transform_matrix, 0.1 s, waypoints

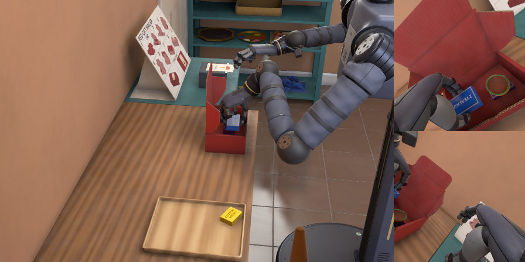R 440 -252 963, 53 21 -82, 76 30 58, 76, tips 15 1 124, 23 92 125, 6 92 125, -10 40 66, -21 39 59. L 463 22 895, -1 0 -100, -100 -3 1, 39, tips 15 -18 124, 23 -72 126, 6 -72 125, -10 -42 56, -22 -42 51. Base. Camera 361 1552 1763, 13 -85 -51, -99 -15 0
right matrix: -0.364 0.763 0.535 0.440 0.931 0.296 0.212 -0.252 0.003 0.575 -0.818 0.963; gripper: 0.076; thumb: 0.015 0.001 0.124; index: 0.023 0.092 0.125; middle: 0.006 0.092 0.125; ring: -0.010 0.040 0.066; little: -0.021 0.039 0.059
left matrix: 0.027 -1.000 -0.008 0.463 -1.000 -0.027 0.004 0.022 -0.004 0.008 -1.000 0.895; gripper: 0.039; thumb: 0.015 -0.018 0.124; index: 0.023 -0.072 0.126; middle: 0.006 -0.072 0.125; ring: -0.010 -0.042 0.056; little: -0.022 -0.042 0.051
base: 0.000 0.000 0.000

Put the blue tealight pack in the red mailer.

right matrix: -0.365 0.763 0.534 0.440 0.931 0.297 0.212 -0.251 0.003 0.574 -0.819 0.963; gripper: 0.075; thumb: 0.015 0.002 0.124; middle: 0.006 0.092 0.126; ring: -0.010 0.041 0.066
left matrix: 0.008 -1.000 -0.005 0.479 -1.000 -0.008 -0.001 0.016 0.001 0.005 -1.000 0.848; gripper: 0.025; thumb: 0.016 -0.033 0.122; index: 0.023 -0.065 0.124; middle: 0.006 -0.065 0.123; ring: -0.010 -0.041 0.057; little: -0.021 -0.042 0.051
